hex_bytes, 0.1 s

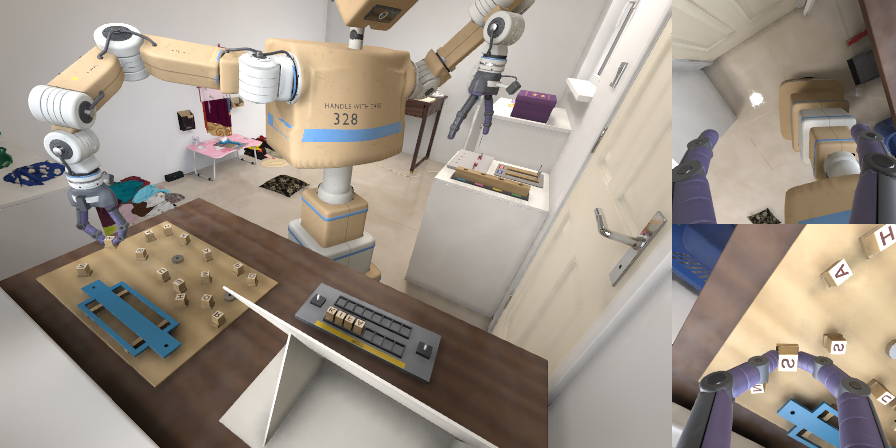R -506 485 608, 0 100 0, 100 0 8, 11, tips 0 -11 145, 0 17 145. L 383 202 835, 0 100 0, -84 0 -54, 126, tips 0 75 146, 0 -74 147. Base. Camera 1292, 5 54 84, 100 -10 0

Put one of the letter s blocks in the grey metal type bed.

7669087F08007FC61AFF2800800800800800800800800800800800800000800800800800800800800800800
